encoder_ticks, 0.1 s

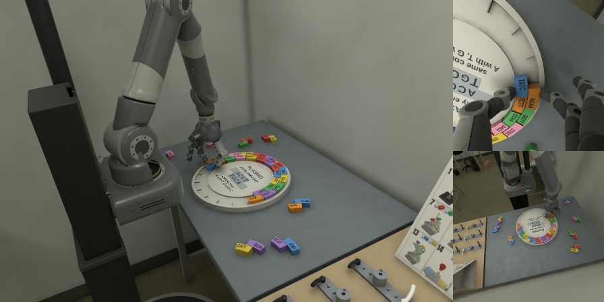R joints -13 26 24 131 -27 30 -67, 379 234 50, -1 3 -100, -38 92 3, 44, tips 0 -36 176, 30 94 176, 0 31 178, -30 95 176. Torso joints 792. Base. Camera -64 -889 720, 37 80 -47, 88 -46 -9
1897,2339,2320,3542,1739,2388,1284,44,0,-36,176,30,94,176,0,31,178,-30,95,176,792,0,0,2048

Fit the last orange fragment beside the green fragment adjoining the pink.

1891,2347,2314,3543,1734,2379,1293,29,0,-27,174,30,94,176,0,16,174,-30,94,176,792,0,0,2048
